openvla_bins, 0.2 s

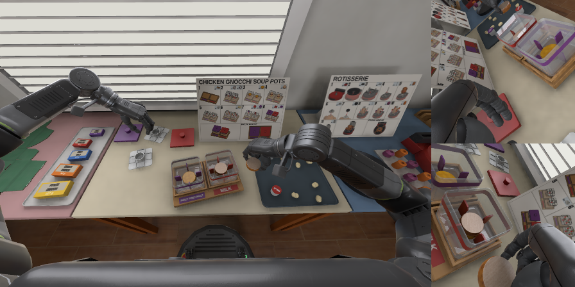R 140 71 530, 0 62 79, -73 -53 42, 31, tips 15 14 125, 15 76 125, 7 45 63, -10 42 56, -22 42 51. L -295 -52 581, 0 62 78, -100 1 0, 26, tips 15 -26 124, 24 -67 125, 7 -67 125, -10 -40 66, -21 -39 60. Base. Head -1 50. Camera 587, 0 -62 -79

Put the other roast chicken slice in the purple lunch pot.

89 128 124 128 122 122 41 128 128 128 128 128 128 128 128 128 128 128 128 128 128 128 128 128 128 128 128 128 69 128 128 128 128 128 128 128 128 128 128 128 128 128 128 128 128 128 128 128 128
